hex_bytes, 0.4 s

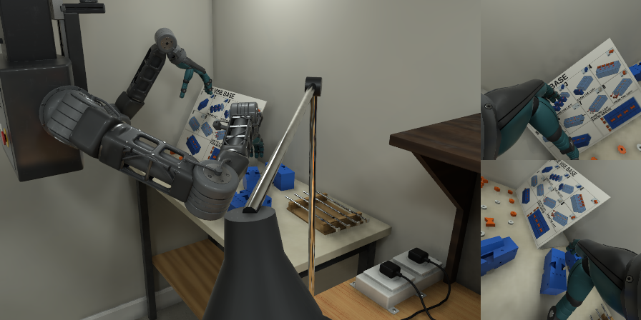R 23 492 1281, 0 100 0, 24 0 97, 96, tips 15 -34 108, 21 128 109, 4 127 110, -12 129 107. L -165 324 1611, 0 100 0, -83 0 -56, 96, tips 15 12 123, 21 -106 124, 4 -106 125, -13 -107 122. Base. Camera 595, 0 34 94, 100 0 0

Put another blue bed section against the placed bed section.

812A2284B80880A45A000800800800800800800800800800800800800800800800800800800000800800800800800800800800800800800800800800800
